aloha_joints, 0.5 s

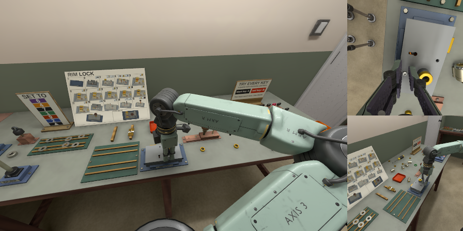R joints 80 109 -73 134 -64 89 138, 542 -40 54, 0 0 -100, 99 15 0, 13. Torso joints 547. Base. Camera 241 -14 490, 78 -13 -61, -16 -99 0
[1.389, 1.904, -1.266, 2.341, -1.125, 1.549, 2.417, 0.11, 0.547, 0.000, 0.000, 0.000]

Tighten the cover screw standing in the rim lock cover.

[1.357, 1.736, -1.203, 2.357, -1.193, 1.704, 1.313, 0.11, 0.549, 0.000, 0.000, 0.000]
